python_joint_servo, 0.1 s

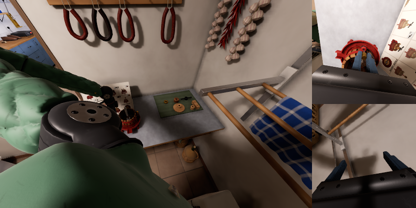R joints 58 143 -24 131 -66 68 -121, 333 -595 1639, 59 -32 -74, 67 71 23, 110. L joints 54 118 -101 131 -108 47 168, 238 660 976, 0 0 -100, 51 86 0, 15. Torso joints 859. Base. Head 46 46. Camera 106 60 1620, 49 50 -72, 72 -70 0
right.servo_j([1.010, 2.498, -0.421, 2.287, -1.160, 1.192, -2.105])
right.gripper.move(0.110)
left.servo_j([0.947, 2.059, -1.760, 2.284, -1.878, 0.828, 2.927])
left.gripper.move(0.015)
torso.move(0.859)
base.move(0.000, 0.000, 0.000)
head.move(0.798, 0.800)

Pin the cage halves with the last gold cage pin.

right.servo_j([1.010, 2.497, -0.422, 2.286, -1.160, 1.192, -2.106])
left.servo_j([0.945, 2.047, -1.772, 2.278, -1.894, 0.817, 2.940])
left.gripper.move(0.001)
